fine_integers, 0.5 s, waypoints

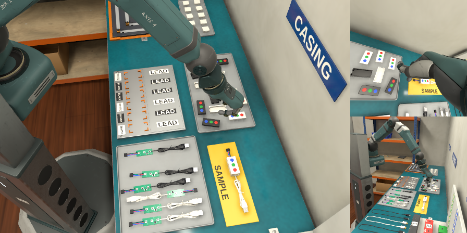R 235 -568 106, 10 21 -97, 5 -98 -21, 0, tips 53 60 109, 20 42 63, 5 46 118. Base. Camera -312 -631 846, 53 21 -82, 35 -94 -1
23474,-56751,10553,-29238,-590,-1548,0,5257,6009,10896,2028,4225,6330,510,4621,11848,0,0,0

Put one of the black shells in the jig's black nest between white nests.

23346,-56793,10544,-29241,-590,-1568,0,5256,5992,10907,2019,4204,6399,511,4614,11849,1376,103,1590
